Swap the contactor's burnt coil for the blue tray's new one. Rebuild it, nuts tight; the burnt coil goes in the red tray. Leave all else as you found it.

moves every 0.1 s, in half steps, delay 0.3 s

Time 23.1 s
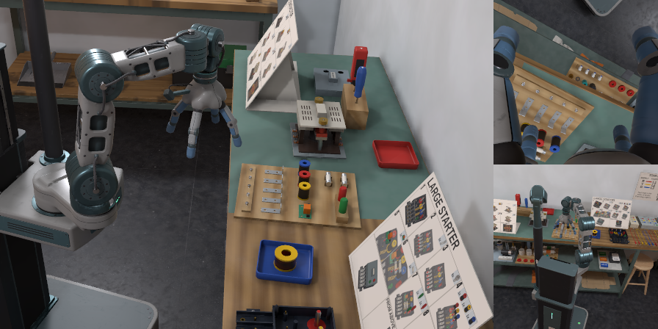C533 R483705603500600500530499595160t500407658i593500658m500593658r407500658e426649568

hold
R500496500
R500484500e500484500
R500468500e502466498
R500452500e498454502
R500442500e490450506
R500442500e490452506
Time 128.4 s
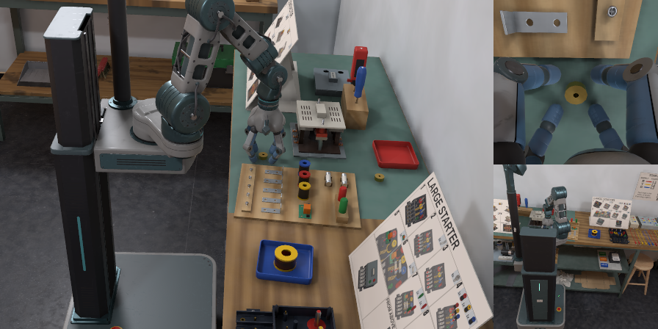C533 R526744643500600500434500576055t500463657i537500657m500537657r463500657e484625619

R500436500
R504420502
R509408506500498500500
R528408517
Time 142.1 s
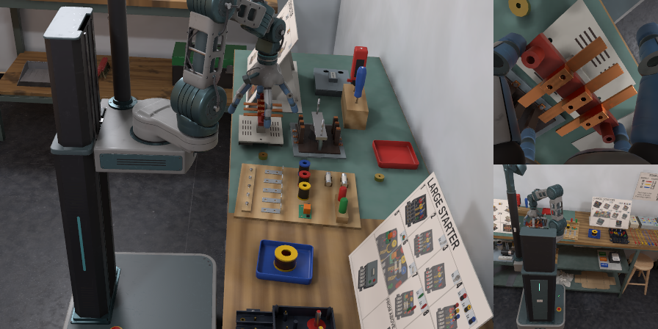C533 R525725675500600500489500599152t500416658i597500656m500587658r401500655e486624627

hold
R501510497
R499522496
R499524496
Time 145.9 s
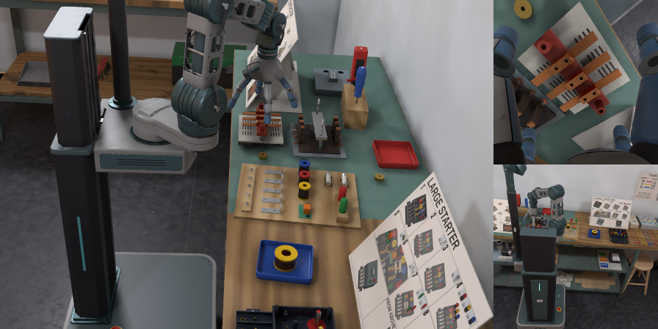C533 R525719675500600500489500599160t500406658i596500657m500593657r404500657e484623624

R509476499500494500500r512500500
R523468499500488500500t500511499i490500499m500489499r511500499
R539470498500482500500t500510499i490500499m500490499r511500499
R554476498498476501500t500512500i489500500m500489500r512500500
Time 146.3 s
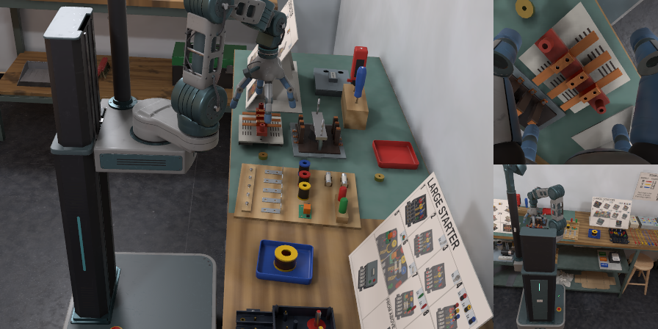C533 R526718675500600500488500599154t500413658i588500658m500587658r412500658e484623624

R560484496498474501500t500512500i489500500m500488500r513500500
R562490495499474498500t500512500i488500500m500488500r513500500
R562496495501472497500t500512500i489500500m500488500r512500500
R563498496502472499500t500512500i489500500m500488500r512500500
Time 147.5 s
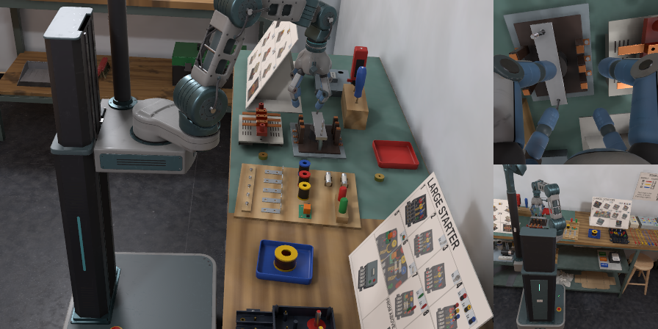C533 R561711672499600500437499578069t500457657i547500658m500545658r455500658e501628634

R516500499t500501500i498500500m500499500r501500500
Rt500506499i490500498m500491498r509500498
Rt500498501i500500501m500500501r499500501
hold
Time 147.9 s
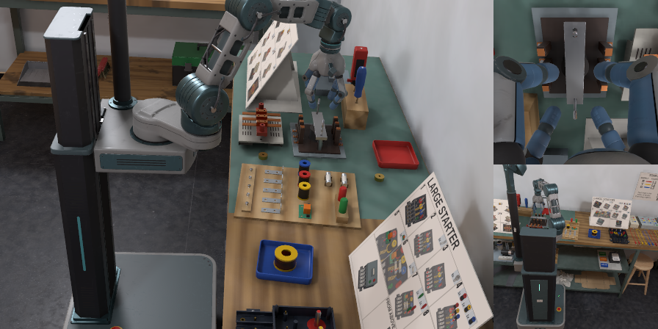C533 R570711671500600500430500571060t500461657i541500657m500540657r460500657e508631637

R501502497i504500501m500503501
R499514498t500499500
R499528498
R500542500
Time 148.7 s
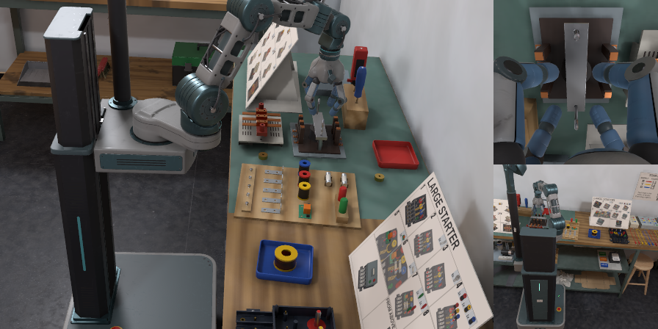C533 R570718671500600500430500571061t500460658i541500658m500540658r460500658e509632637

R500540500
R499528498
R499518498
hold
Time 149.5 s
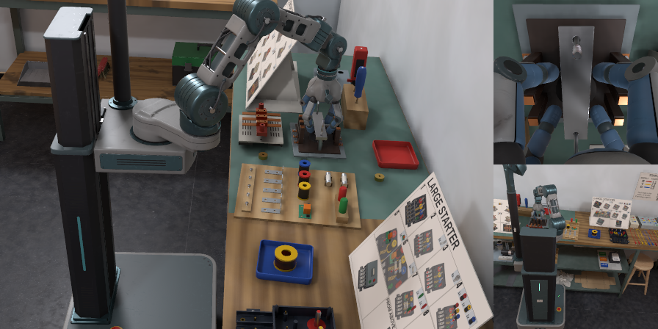C533 R570732671500600500430500571061t500460658i541500658m500540658r460500658e513635639

Rt500506500i494500500m500495500r505500500
hold
Rt500506500i494500500m500495500r505500500
Rt500506500i499500500m500499500r505500500
Rt500502499i498500499m500498499r501500499
Rt500508497i486500495m500487496r512500496
Rt500515493i474500489m500475490r523500490
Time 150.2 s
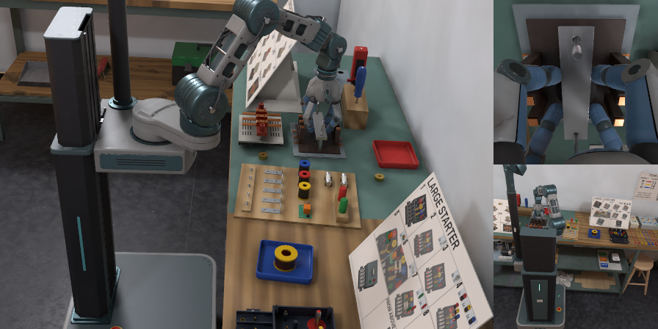C533 R570732671500600500430500571052t500466658i536500658m500537658r465500658e513635639

Rt500521491i468500485m500468486r530500486
R500492500m500470486
R500482500t500519492r528500487
R500464500
R500448500
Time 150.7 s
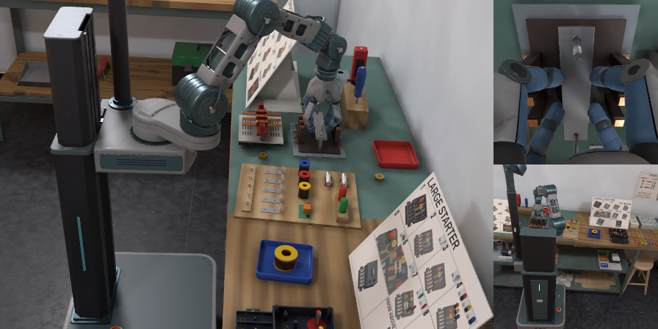C533 R570732671500600500430500571047t500468657i534500657m500534657r468500657e513635639

R500434500
R500430500
R489430502
R471430503
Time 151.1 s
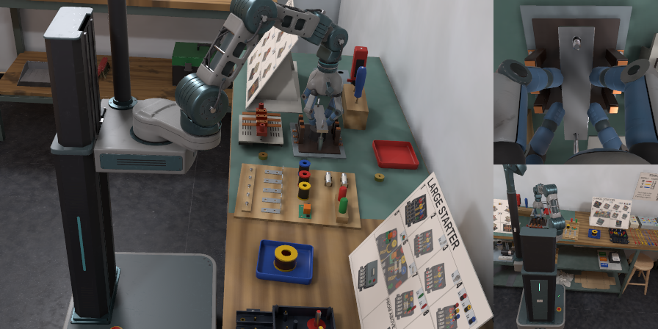C533 R570724671500600500430500571047t500468657i534500657m500534657r468500657e511634638

R436440505
R396462507
R370486511
R361504512
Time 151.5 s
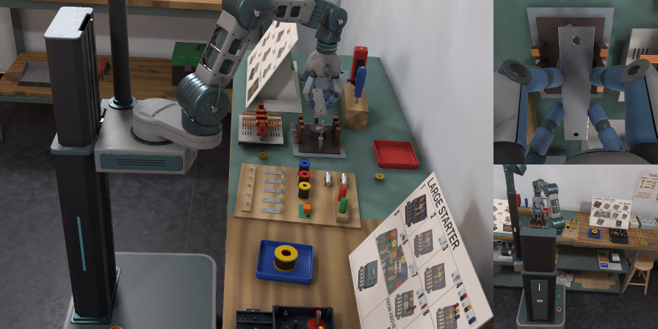C533 R566710671501600500430500571047t500468657i534500657m500534657r468500657e506630636

R371524509
R389542507
R421552505
R458550502
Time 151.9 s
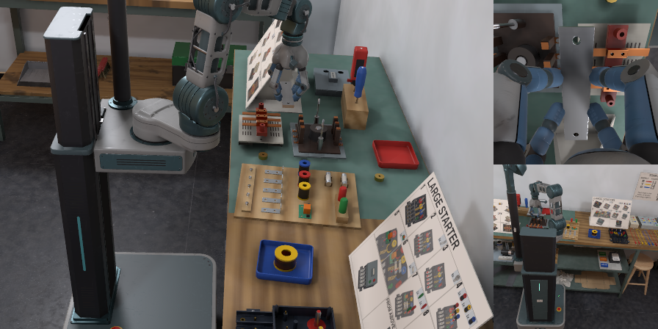C533 R539708674501600500430501571047t500468657i534500657m500534657r468500657e489624628

R484536501
hold
hold
hold
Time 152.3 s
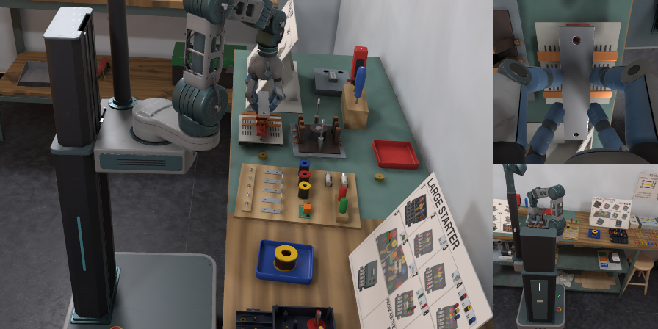C533 R525719675501600500430501571047t500468657i534500657m500534657r468500657e483623624

hold
R500512500
R499524503501498502500
R499526503
R500518500m501470486
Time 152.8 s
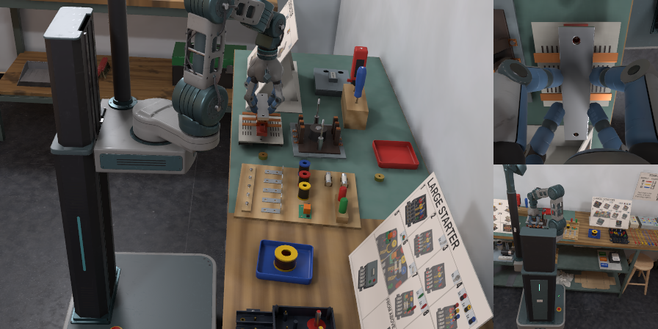C533 R525720675500600500430500571047t500468657i534500657m500534657r468500657e484623625

R499508498m501470486
Rm501470486
Rt500518493m501470486
Rm501470486
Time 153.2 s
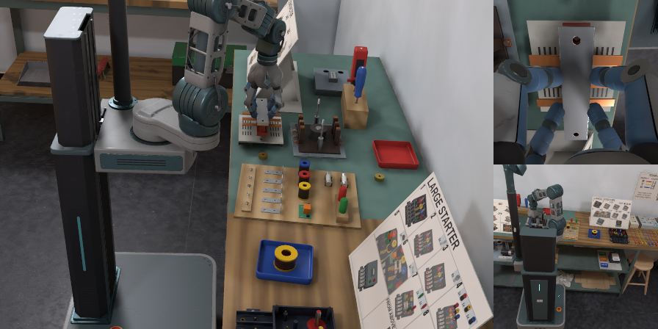C533 R525725675499600500429499571047t500468657i534500657m500534657r468500657e486624627

Rm501470486
R500502500t500509497i484500494m501484494r514500495
Rt500501500i501500500m500501500r501500500
R500500500t500498500i502500500m500502500r498500500
Rt500496500i504500500m500504500r496500500
Rt500496500i504500500m500504500r496500500
hold
Ri501500500m500501500
Rt500498500m500501500r498500500
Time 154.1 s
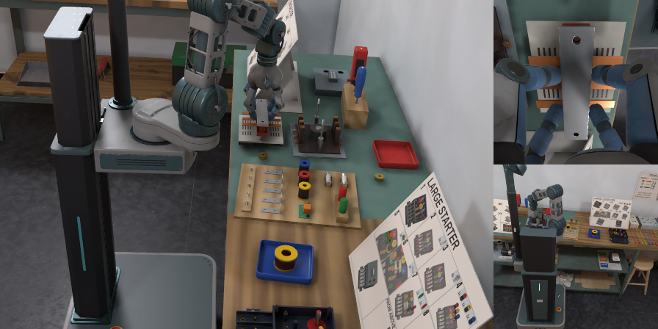C533 R525725675499600500429499571054t500464657i538500657m500537657r464500657e486624627

R500492500t500498500i501500500r498500500
R500476500t500498500
R511458498
R528440498r499500500
R558442497
R593458495
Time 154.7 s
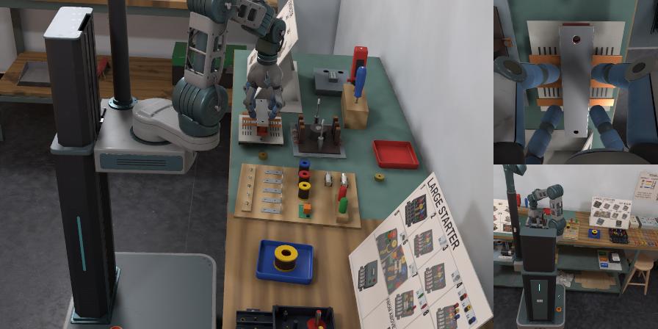C533 R525723675499600500429499571060t500460657i540500657m500540657r461500657e485623626

R618478493e558516533
R627492492e573524537
R619500487499502498500e574526535
R607502491
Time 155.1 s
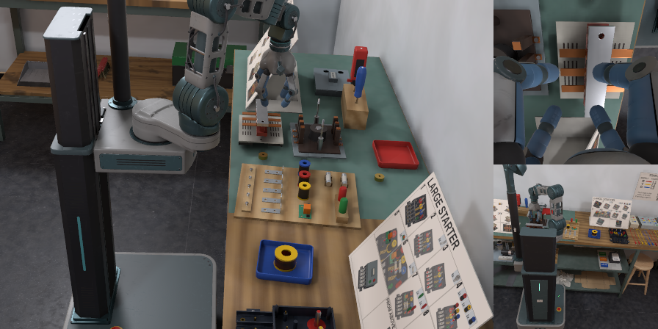C533 R536712674499600501429499571061t500460657i540500657m500540657r460500657e487624627

R586502495
R560502496
R535502498
R516502499
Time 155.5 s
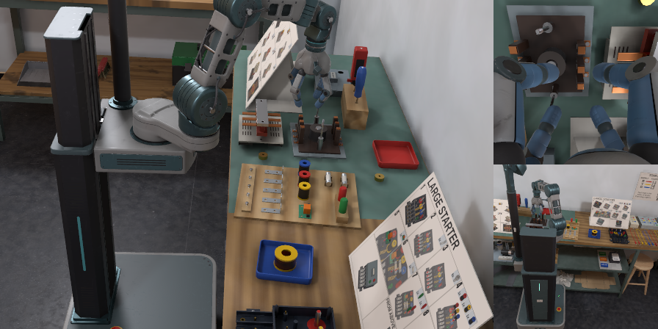C533 R561711672499600500430499571061t500460657i540500657m500540657r460500657e503629634

hold
hold
hold
hold
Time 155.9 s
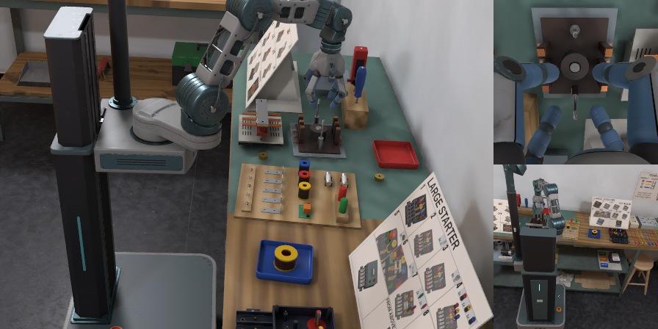C533 R570711671499600500430499571061t500460657i540500657m500540657r460500657e509631637

R500516500
R498534501
R500548500
R500556500
R500560500
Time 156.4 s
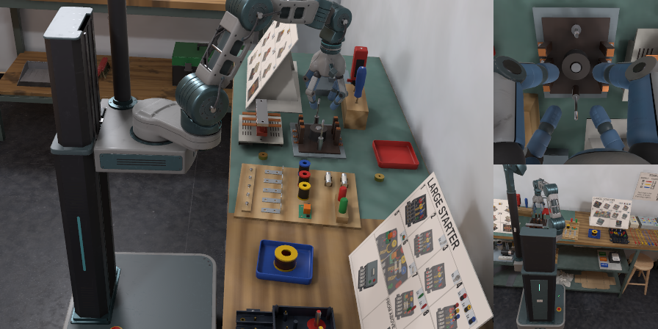C533 R570712671500600500430500571061t500460657i540500657m500540657r460500657e509631637

R499560498
R499554498
R500548500
R500536500
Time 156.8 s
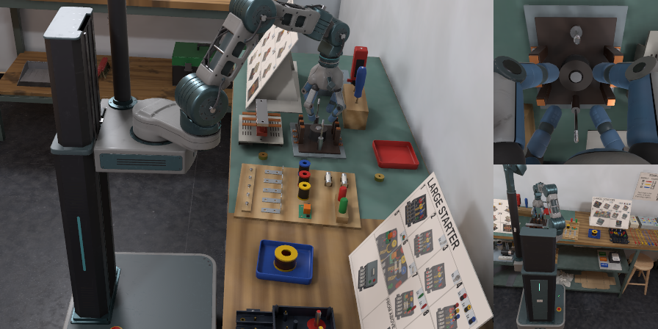C533 R570724671499600500430500571061t500460657i540500657m500540657r460500657e511634638

R500524500
R500510500
hold
hold
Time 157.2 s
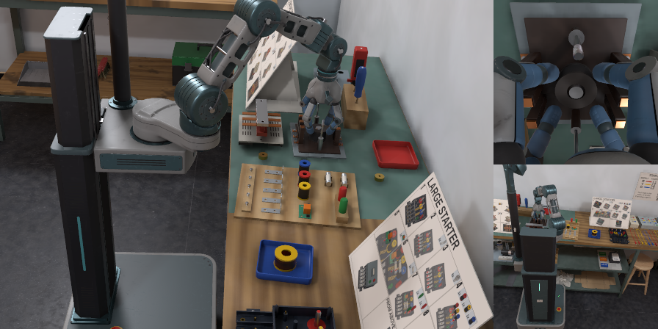C533 R570734671499600500430500571061t500460657i540500657m500540657r460500657e514636640

Rt500504500i495500500m500495500r504500500
hold
Rt500504500m500495500r504500500
Rt500504500i495500500m500495500r504500500
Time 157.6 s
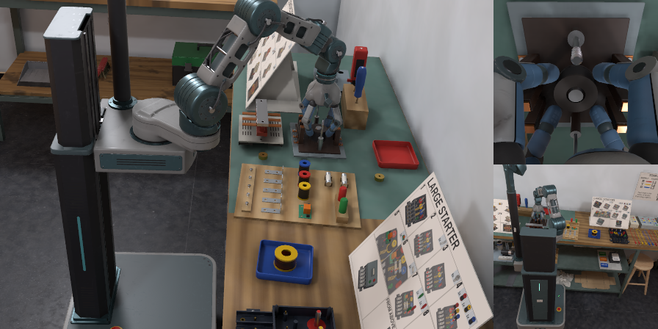C533 R570735671500600500430500571060t500460657i540500657m500540657r460500657e514636640

Rt500504500i499500500m500501500r504500500
Rt500499501i501500500m500501500
Rt500503499i493500498m500492498r505500499
Rt500508497i485500495m500484495r512500496
Rt500512495i479500492m500480492r517500493
Rm500481493r517500493
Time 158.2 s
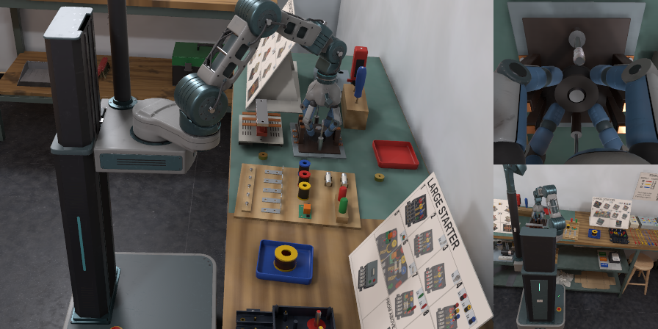C533 R570735671500600500430500571052t500465658i536500658m500536658r466500657e515636640

R500494500i481500493
R500486500
R500470500
R500454500
R500440500
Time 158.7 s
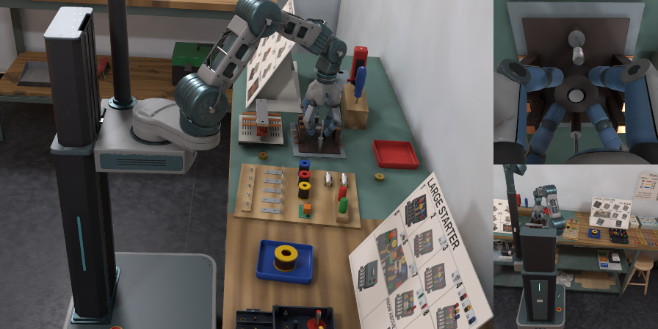C533 R570735671500600500430500571048t500467656i534500657m500534657r467500657e515636640

R500438500
R502438499
R503436501500502500500
R520438494500504500500
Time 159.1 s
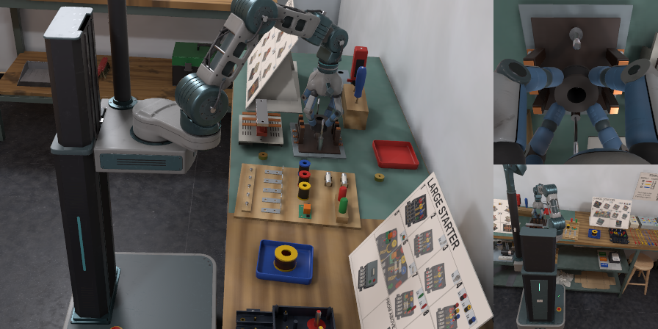C533 R570725671500600500430500571048t500467656i534500657m500534657r467500657e512634638

R551446483500506500500
R586466471501510502500
R609492465501514502500e582546510
R620510460500516500500
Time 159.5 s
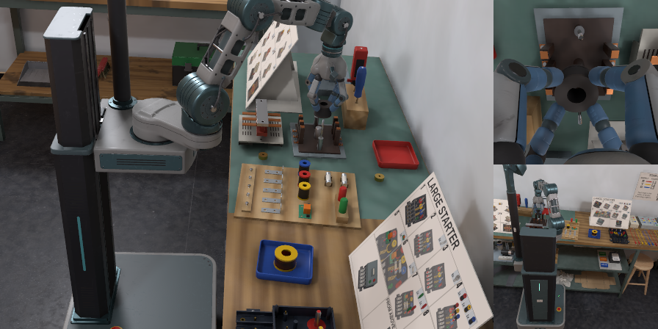C533 R572712670500600500431500573048t500467656i534500657m500534657r467500657e510631637

R622518459499516498500
R616524461499516498500
R606532467499514498500
R595536470501514497500
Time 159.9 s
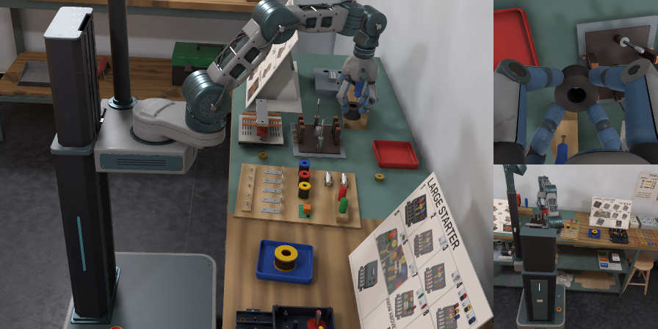C533 R595711662499600501439499579048t500467656i534500657m500534657r467500657e525640639

R572540478501510497500
R550542485501508497500
R539542490499506498500e529560536
R527540494e518546531
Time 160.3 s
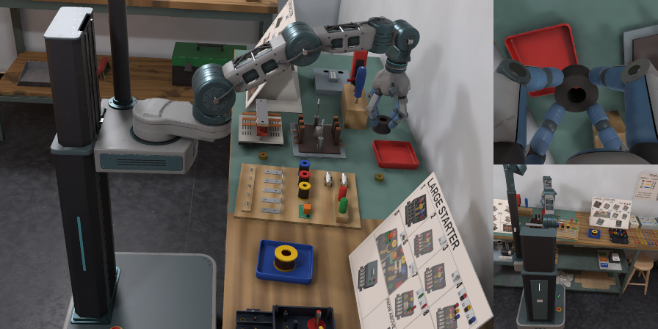C533 R616718655499600500447499585048t500467656i534500657m500534657r467500657e544656644

R514536503499502498500e508524516
R504520499e501504504
Re498494504
hold
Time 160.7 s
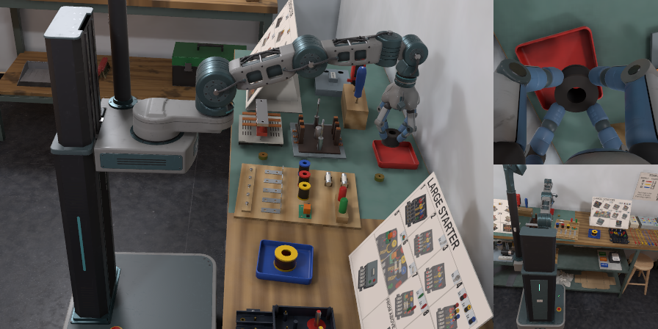C533 R623727653499600500450500587048t500467656i534500657m500534657r467500657e551667649

Rt500510497i481499493m501481493r516499494
Ri481499493m501481493r516499494
R500506500502502499500i481499493m501481493r516499494
R500520500502504499500i481499493m501481493r516499494
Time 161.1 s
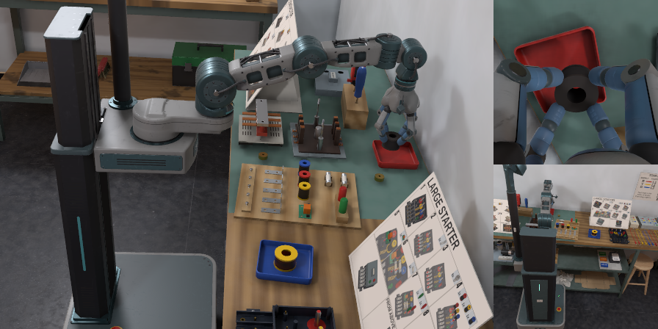C533 R623729653500600500451500587048t500467656i534500657m500534657r467500657e551668650

R501530497i481499493m501481493r516499494e501500504
R499534498500502500500i481499493m502481493r516499494
R499528503i481499493m502481493r516499494
R500520500i481499493m502481493r516499494
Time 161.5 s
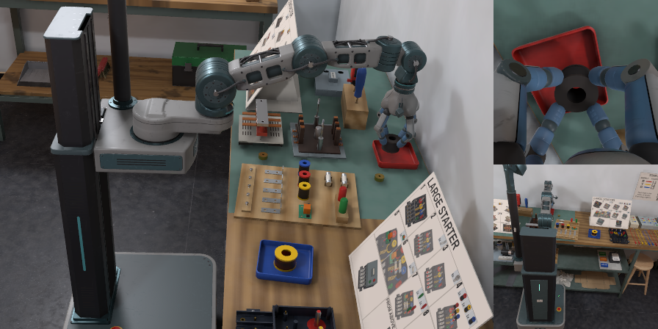C533 R623732653500600500452500588048t500467657i534500657m500534657r467500657e551667649

R499510498i481499493m502481493r516499494
Ri481499493m502481493r516499494
Ri481499493m502482493r516499494
Ri481499493m502482493r516499494
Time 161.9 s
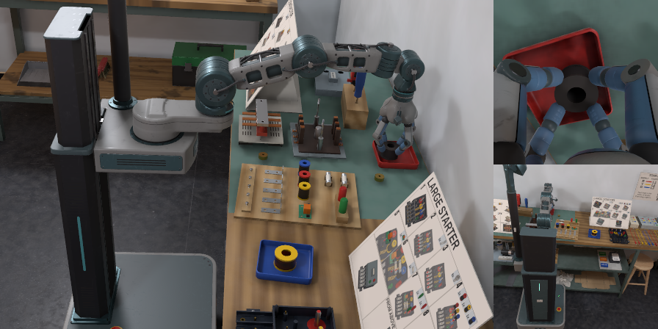C533 R623738653500600500453500588048t500467657i534500657m500534657r467500657e551668650

Ri481499493m502481493r516499494
R500500500t500507498i487499496m501487496r512499496
Rt500502499i496500499m500496499r503500499
Rt500499500i501500500m500501500r499500500
Rt500497500i503500500m500503500r497500500
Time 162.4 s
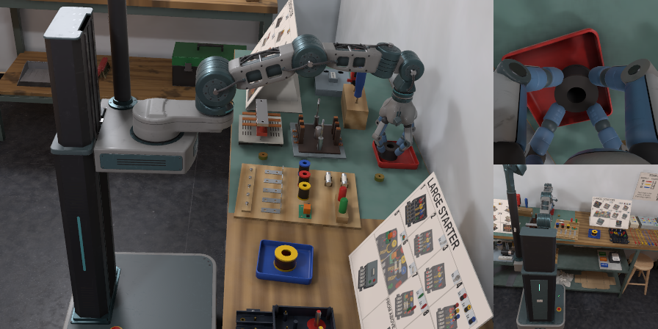C533 R623738653500600500453500588048t500467657i534500657m500534657r467500657e551667650

Rt500496500i504500500m500504500r496500500
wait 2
Rt500499500r498500500
R500496500m500501500
R500480500t500499501
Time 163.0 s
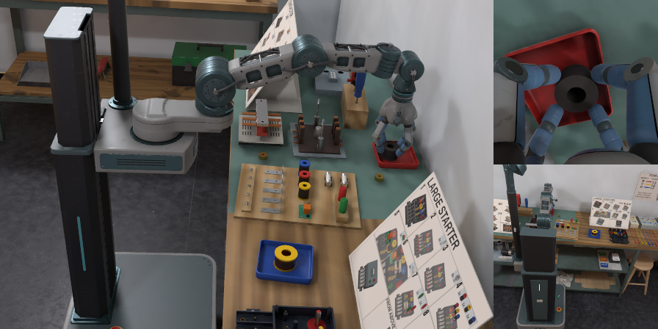C533 R623738653500600500453500588058t500462657i539500658m500539658r462500657e551668650

R498464497500502500500
R486452486500508500500r499500500
R469446468501518502500
R450448437501532502500
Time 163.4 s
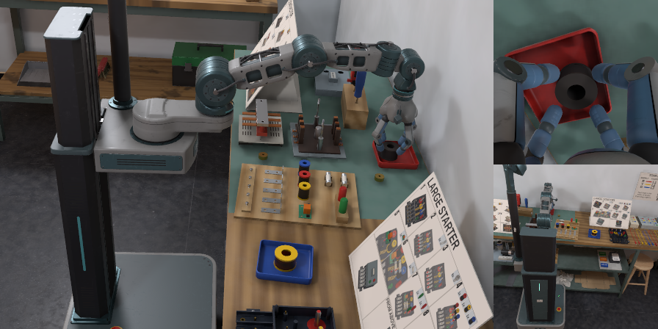C533 R623735653500600500453500588060t500461657i540500658m500540658r461500657e551667650

R439454413500540500500
R430460400500538500500
R427464395499532503500
R429472391499526503500
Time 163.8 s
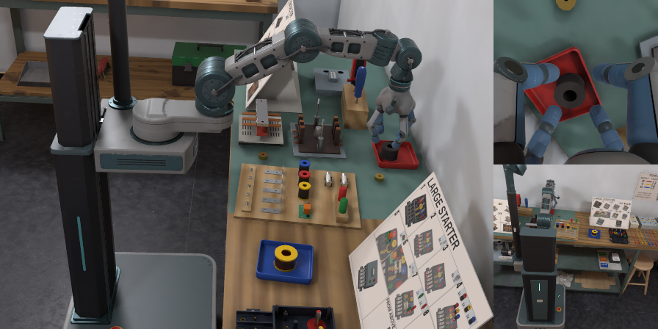C533 R616725644500600501468499595060t500460658i540500658m500540658r460500657e546655646

R433478386499526503500
R438482383499532503500
R446486380499542503500
R455494376501556502500
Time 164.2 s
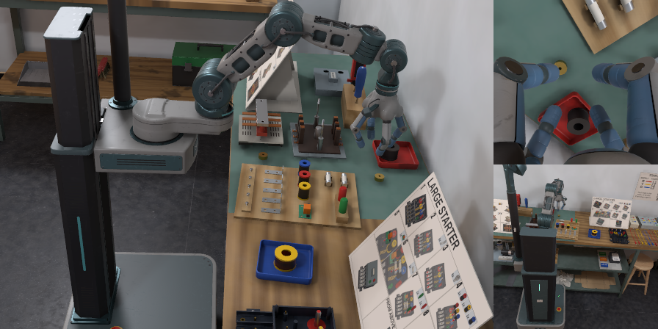C533 R601718621501600501490499600060t500460658i540500658m500540658r460500657e533640637

R458498374500566500500
R456502373498570501500
R452500378498564501500
R441500383500550500500
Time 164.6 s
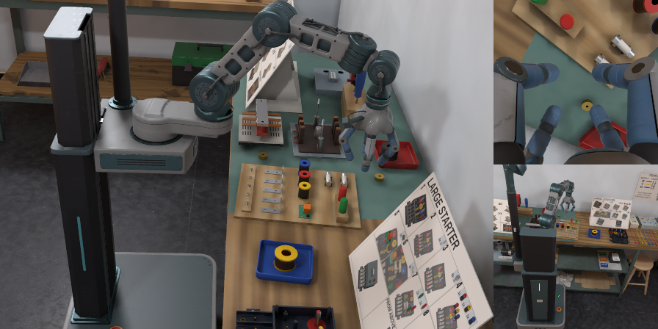C533 R590716596500600501525499597060t500460658i540500658m500540658r460500657e525636625

R428500389500534500500
R415500398500518500500
R408502406
R404506411498498501500
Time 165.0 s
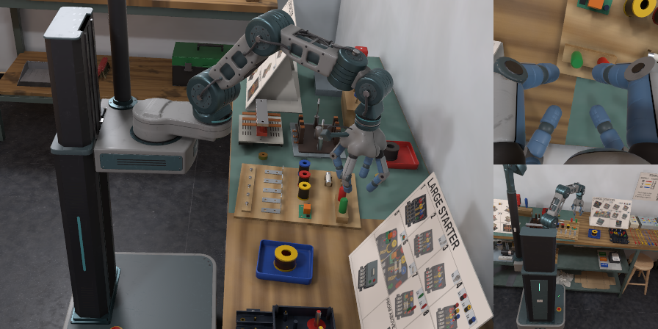C533 R578716570500600501562499578060t500460658i540500658m500540658r460500657e522637613

R400512413
R401522417500500500500
R405532419500504500500e469506458
R418542428500508500500
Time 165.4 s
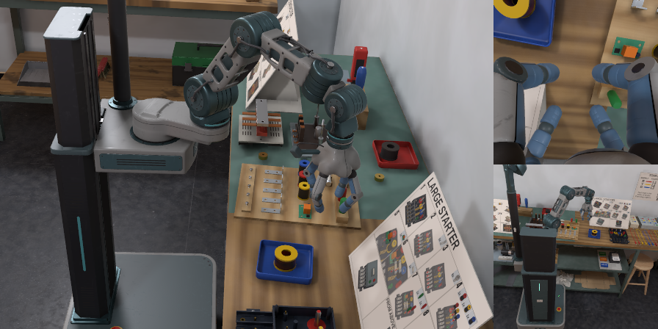C533 R559717551500600500565500576060t500460658i540500658m500540658r460500657e513635603

R437546441498508501500
R455538455498508501500
R471526471
R487512487
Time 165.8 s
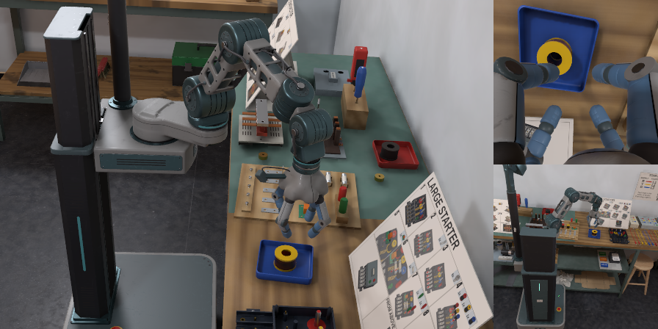C533 R540724535500600501568499573060t500460658i540500658m500540658r460500657e505636594

hold
hold
hold
hold
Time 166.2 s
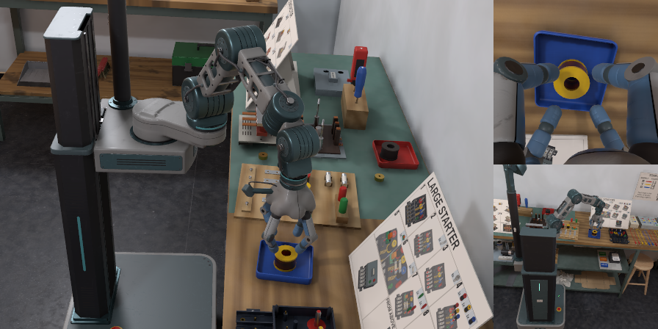C533 R535729529500600501570500571060t500460658i540500658m500540658r460500657e503638589

R504512495
R506526491
R504534492
R502534496
R502526499
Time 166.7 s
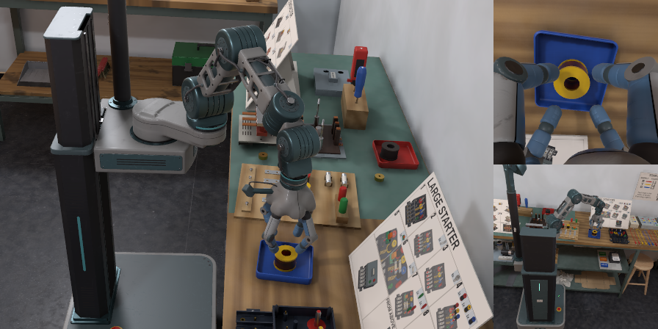C533 R535730529500600500570500571060t500460658i540500658m500540658r460500657e504638589

R502520499
hold
hold
hold
